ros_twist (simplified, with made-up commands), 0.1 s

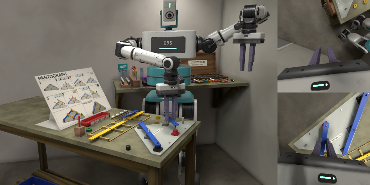R 507 39 68, -1 0 -100, 42 -91 0, 20. L 379 390 287, 0 0 -100, -63 -78 0, 27. Base. Camera 1607 101 435, -96 -19 -22, -19 98 -2

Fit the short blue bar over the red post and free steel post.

right_twist: {linear: {x: 0.000, y: 0.004, z: -0.027}, angular: {x: 0.00, y: 0.00, z: 0.00}}
right_gripper: {position: 0.000}
left_twist: {linear: {x: 0.000, y: 0.000, z: 0.000}, angular: {x: 0.00, y: 0.00, z: 0.00}}
left_gripper: {position: 0.027}
cmd_vel: {linear: {x: 0.000, y: 0.000}, angular: {z: 0.00}}
